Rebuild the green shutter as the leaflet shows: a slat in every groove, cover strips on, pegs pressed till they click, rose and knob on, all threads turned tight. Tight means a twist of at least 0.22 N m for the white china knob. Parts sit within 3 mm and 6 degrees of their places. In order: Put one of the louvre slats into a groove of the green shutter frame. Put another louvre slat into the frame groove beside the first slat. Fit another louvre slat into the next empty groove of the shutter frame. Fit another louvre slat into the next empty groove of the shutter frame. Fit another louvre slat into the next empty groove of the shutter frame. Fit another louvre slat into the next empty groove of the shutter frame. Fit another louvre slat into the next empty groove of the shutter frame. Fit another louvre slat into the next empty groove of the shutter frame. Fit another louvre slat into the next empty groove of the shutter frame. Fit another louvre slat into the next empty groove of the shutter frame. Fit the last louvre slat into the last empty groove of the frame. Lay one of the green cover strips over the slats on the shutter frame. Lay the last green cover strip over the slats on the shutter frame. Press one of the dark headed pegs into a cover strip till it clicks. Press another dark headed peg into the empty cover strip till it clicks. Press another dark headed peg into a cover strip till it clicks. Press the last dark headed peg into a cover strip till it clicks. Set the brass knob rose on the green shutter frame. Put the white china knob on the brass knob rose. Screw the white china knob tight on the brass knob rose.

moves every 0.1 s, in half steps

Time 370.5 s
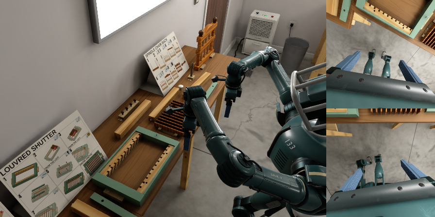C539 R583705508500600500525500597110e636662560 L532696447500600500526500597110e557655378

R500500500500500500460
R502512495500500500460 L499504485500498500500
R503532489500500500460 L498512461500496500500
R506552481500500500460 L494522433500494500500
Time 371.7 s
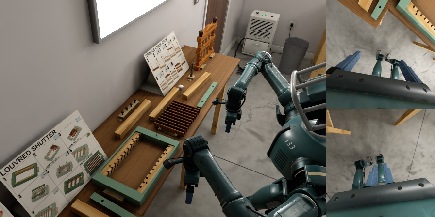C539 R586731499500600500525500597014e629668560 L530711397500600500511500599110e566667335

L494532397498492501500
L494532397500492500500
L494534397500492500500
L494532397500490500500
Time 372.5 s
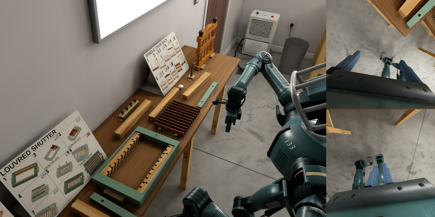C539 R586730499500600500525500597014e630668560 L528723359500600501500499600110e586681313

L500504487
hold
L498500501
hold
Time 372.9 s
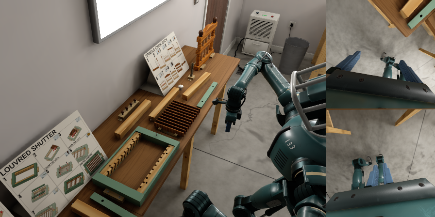C539 R586730499500600500525500597014e630668560 L528724358500600500500500600110e587681312

B503501499
B511502496
R498502501 B522503492
B533505487
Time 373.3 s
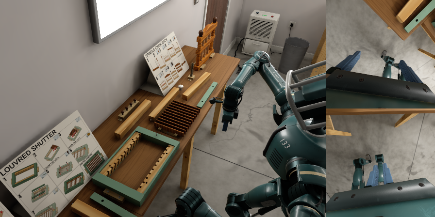C539 R581730501500600500527500596014e626668560 L520723361500600500502500600110e581681314

B542507484
B550509481
B557509479
B562509477
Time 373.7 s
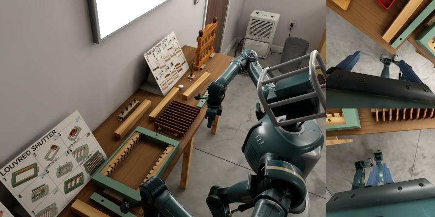C539 R562730507500600500533500594014e612668564 L493724371500600501507500600110e553681320

B565510475
B565510475
B563510476
B561510477
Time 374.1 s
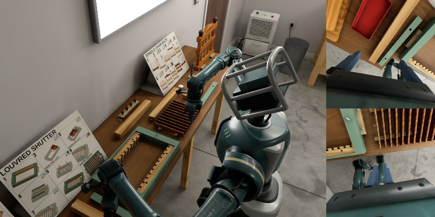C539 R540731518500600500540500592014e594668570 L461724387500600500515500599110e517681331

B556509479
B549507481
B540506484
B531505488
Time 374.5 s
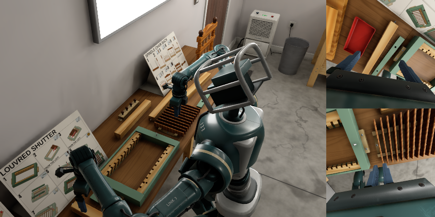C539 R524731526500600500545500589014e580668576 L438724400500600500520500598110e489681342

B521504492
B510502497
hold
hold
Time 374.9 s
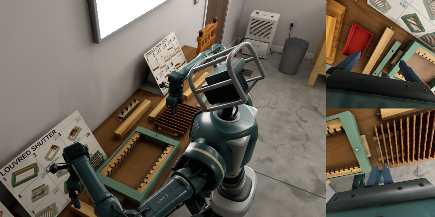C539 R521731528500600500546500589014e576668577 L434724402500600500521500598110e482681345

hold
hold
hold
hold
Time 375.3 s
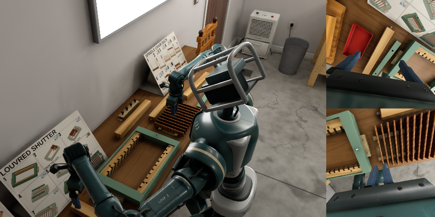C539 R521731527500600500546500589014e576668577 L434724402500600500521500598110e482681345

R501524502
R499552503
R500576504
R502586504500502500500
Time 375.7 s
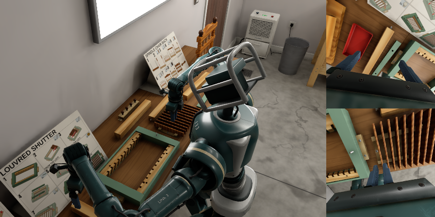C539 R521743528500600500546500589014e575672578 L434724402500600500521500598110e482681345

R501584502e484530504
R499574503e482524500
R499558503
R501542502
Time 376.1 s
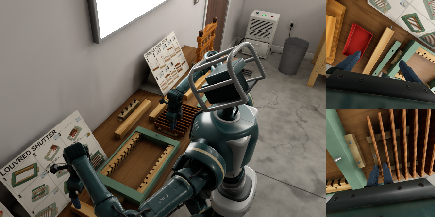C539 R521758529501600500546500589014e571678579 L434724402500600500521500598110e482681345

R500522500
hold
R500500500
R500500500500500500486
hold
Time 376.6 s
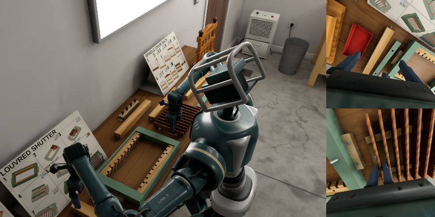C539 R521760529500600500546500589014e571680579 L434724402500600500521500598110e482681345

hold
hold
hold
hold
R500478500
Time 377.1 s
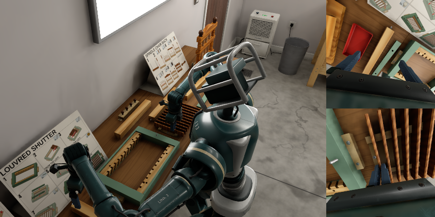C539 R521759529501600500546500589006e571680579 L434724402500600500521500598110e482681345

R500452500
R498428496498500501500
R493420490493500504500
R479438477484500508500
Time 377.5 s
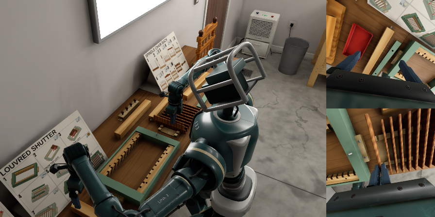C539 R520744527498600496546504589006e575675579 L434724402500600500521500598110e482681345

R465462464475500513500e506492499
R460482458470500516500
R460496458471500518500
R461502460471500518500
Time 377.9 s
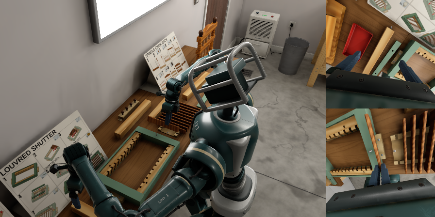C539 R512741518487596475544528585006e576676579 L434724402500600500521500598110e482681345

R461504460471500518500
R464516460473502517500
R467530463477502517500
R477538474489502513500
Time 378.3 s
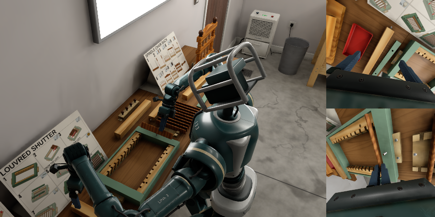C539 R504746509476588458541548578006e574682580 L434724402500600500521500598110e482681345

R488536486497504508500e488512499
R496522493e493502499
hold
hold
hold
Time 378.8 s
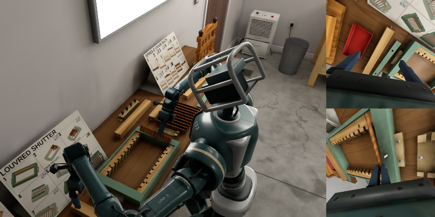C539 R503749508473587458541550577006e572684579 L434724402500600500521500598110e482681345

R498508496
R495516491500498500500
R497518490
R499516489
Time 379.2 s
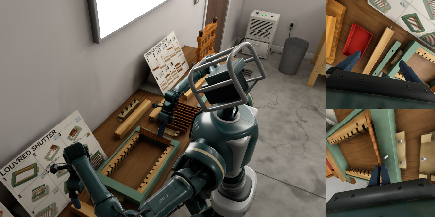C539 R503752507474587458540550577006e570685579 L434724402500600500521500598110e482681345

R500514491499500498500
R499510494498498496500
R498508496495498496500
R498504496495498496500
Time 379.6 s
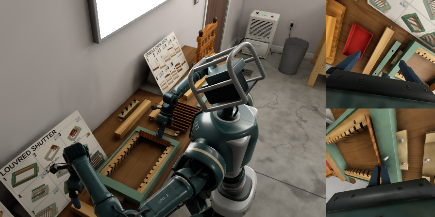C539 R502754505476587456540550577006e568686579 L434724402500600500521500598110e482681345

hold
R500500500500498500510
R500498500500500500507
R498498501
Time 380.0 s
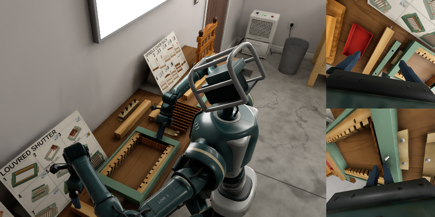C539 R502754505477587455540550577013e568686578 L434724402500600500521500598110e482681345

R498498501
hold
hold
hold
R506482511502498499500
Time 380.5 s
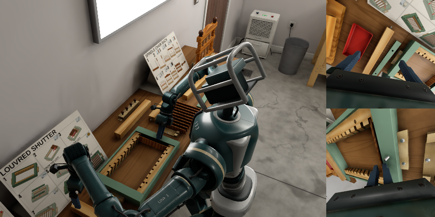C539 R502754505477587455540550577013e568686578 L434724402500600500521500598110e482681345

R514464522505498497500
R528468540514500493500
R540482551523500488500
R546494557526500484500e525476500
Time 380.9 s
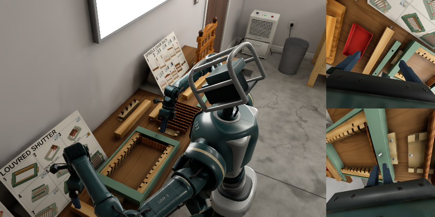C539 R506748512481590462541543580013e574682580 L434724402500600500521500598110e482681345

R548498558529500482500e523472501
R548500558532500483500
R548502556532500483500
R545506556527500483500
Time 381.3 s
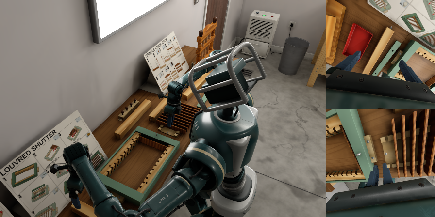C539 R518748526493599486545515588013e578678580 L434724402500600500521500598110e482681345

R540510551524500485500
R528522533518500491500
R515532515511500494500
R505524506
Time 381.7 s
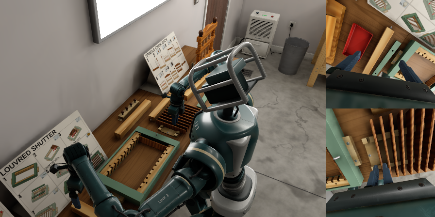C539 R524752534500600500546500589013e580678580 L434724402500600500521500598110e482681345

hold
hold
hold
R500516500
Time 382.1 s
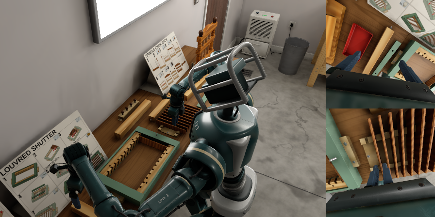C539 R524754534501600500546500589013e580679580 L434724402500600500521500598110e482681345

R500530500
R500534500e488506499
R499530498
R499518498500502500500
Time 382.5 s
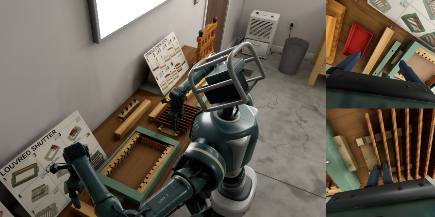C539 R524761534501600500546500589013e577680580 L434724402500600500521500598110e482681345

hold
hold
R500498500500500500487
hold
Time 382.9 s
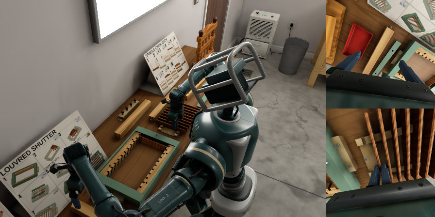C539 R524761534501600500547500588007e577681580 L434724402500600500521500598110e482681345

hold
hold
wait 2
R500476500
R500448500
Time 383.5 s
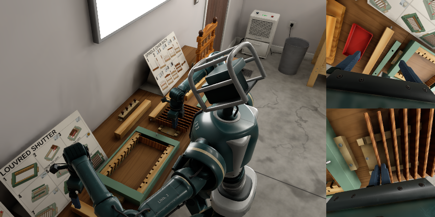C539 R524757534501600500547500588006e578680580 L434724402500600500521500598110e482681345

R495424494496500502500
R489416483493500504500
R471434461484500508500
R452462439473500514500e480488497
